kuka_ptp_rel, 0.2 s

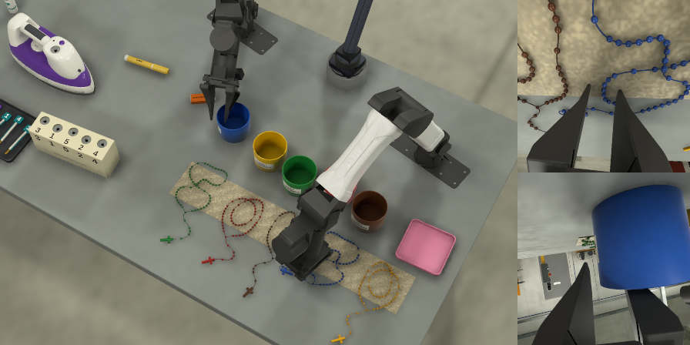R joints 34 -24 158 -13 93 1, 327 -130 913, 74 43 -52, -51 86 -1, 31. L joints 5 28 93 46 90 2, 456 267 875, 22 -2 -97, 4 100 -1, 27. Camera 1095 732 2630, -36 -35 -87, -66 75 -2

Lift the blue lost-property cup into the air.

R: PTP_REL {A1 0.00, A2 0.04, A3 0.01, A4 -0.07, A5 0.00, A6 0.00}
L: PTP_REL {A1 0.02, A2 -0.19, A3 0.29, A4 -0.30, A5 0.10, A6 -0.02}
L: GRIP(25.3)
